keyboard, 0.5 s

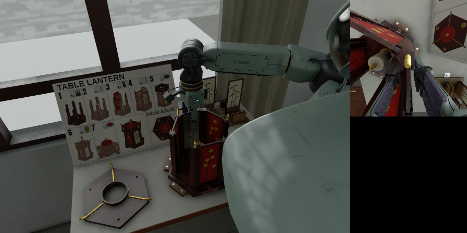R 32 507 600, 0 100 0, -29 0 96, 22. Base. Camera 653, -3 62 79, 100 4 0

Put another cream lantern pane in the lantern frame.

> d2 r76 w2
